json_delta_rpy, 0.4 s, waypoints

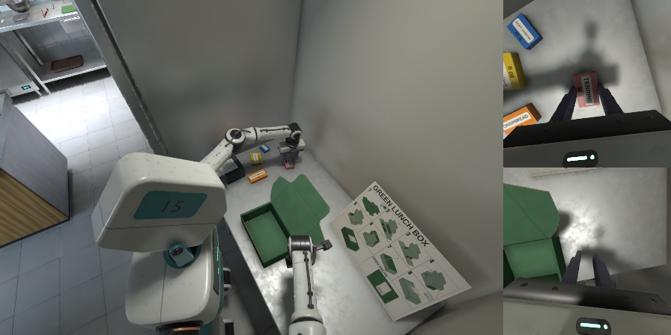R 417 -30 151, 11 0 -99, 0 -100 0, 29. L 524 580 16, -1 7 -100, 100 5 0, 51. Base. Camera 254 -254 1066, 4 62 -78, 99 -12 -4

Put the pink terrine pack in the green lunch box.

{"right": {"position": {"x": 0.1, "y": -0.1, "z": -0.1}}, "left": {"position": {"x": -0.1, "y": 0.0, "z": 9.8}, "grip": 0.38}}
